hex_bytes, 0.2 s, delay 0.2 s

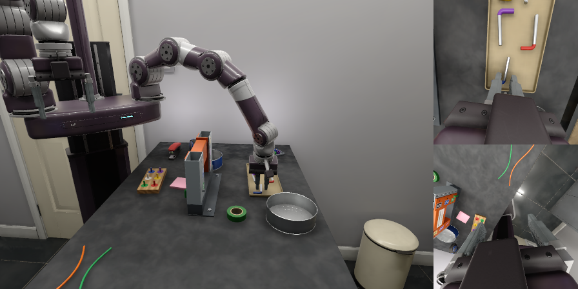R -363 132 604, 0 100 0, -83 0 -57, 94. L 161 466 819, 4 97 25, 99 -1 -15, 20. Base. Camera 501, 0 35 94, 100 1 0

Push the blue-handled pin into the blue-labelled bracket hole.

8008008008008008000008017F786F7FE800818C98800800800
